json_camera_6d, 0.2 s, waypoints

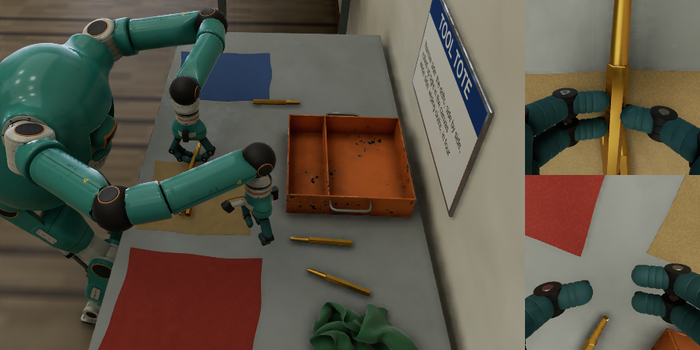R -10 133 1219, -1 70 71, -39 -66 64, 28, tips 0 -23 130, 12 22 131, -12 22 131. L -192 -42 1428, 0 70 71, 99 12 -11, 8, tips 0 15 131, 12 -11 131, -12 -11 131. Base. Camera 1022, 0 -70 -71
{"right": {"position": [-0.010, 0.133, 1.219], "rotation": [-0.920, 0.272, -0.282, -0.392, -0.657, 0.644], "gripper": 0.028, "thumb": [0.000, -0.023, 0.130], "index": [0.012, 0.022, 0.131], "middle": [-0.012, 0.022, 0.131]}, "left": {"position": [-0.192, -0.042, 1.428], "rotation": [0.166, -0.701, 0.694, 0.986, 0.121, -0.114], "gripper": 0.008, "thumb": [0.000, 0.015, 0.131], "index": [0.012, -0.011, 0.131], "middle": [-0.012, -0.011, 0.131]}, "base": [0.000, 0.000, 0.000]}

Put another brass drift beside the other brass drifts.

{"right": {"position": [-0.004, 0.137, 1.216], "rotation": [-0.930, 0.255, -0.265, -0.368, -0.664, 0.651], "gripper": 0.028, "thumb": [0.000, -0.023, 0.130], "index": [0.012, 0.022, 0.131], "middle": [-0.012, 0.022, 0.130]}, "left": {"position": [-0.184, -0.007, 1.392], "rotation": [0.140, -0.703, 0.697, 0.990, 0.103, -0.096], "gripper": 0.000, "thumb": [0.000, 0.005, 0.125], "index": [0.012, -0.004, 0.128], "middle": [-0.012, -0.004, 0.127]}, "base": [0.000, 0.000, 0.000]}
